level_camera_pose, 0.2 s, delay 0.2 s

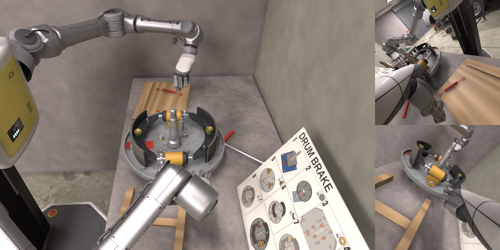R 22 725 472, 0 100 1, 11 -1 99, 39, tips 31 105 101, 29 155 105, 5 165 110, -19 156 105. L -25 682 1049, 0 100 -1, 36 0 93, 18, tips 16 -26 122, 17 -73 124, 7 -47 80, -11 -43 71. Base. Camera 804, 0 65 76, 100 0 0
R505681368500600501511499599039t500500500i500500500m500500500r500500500 L494671512500600499536500593018t500500500i500500500m500500500r500500500 B500500500

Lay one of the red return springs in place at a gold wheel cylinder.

R506681368500600500511500599037m499497503r500500501 L486681535500600500536500593007t500491498i502509497m500500498r500499498
